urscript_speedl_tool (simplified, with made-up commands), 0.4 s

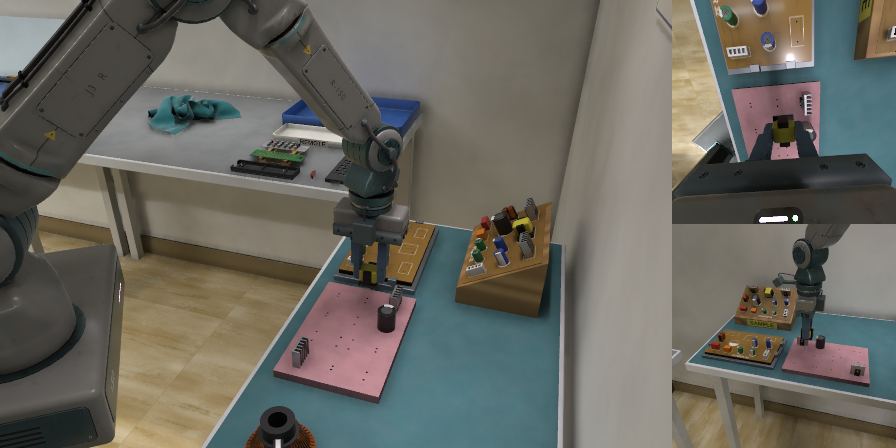R 48 525 766, 0 100 0, 94 0 -34, 29. Camera 616, -1 49 87, 100 2 0

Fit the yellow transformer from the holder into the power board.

speedl(in_tool([0.278, 0.032, 0.000, 0.00, 0.00, 0.00]), a=5)
rq_move(255)
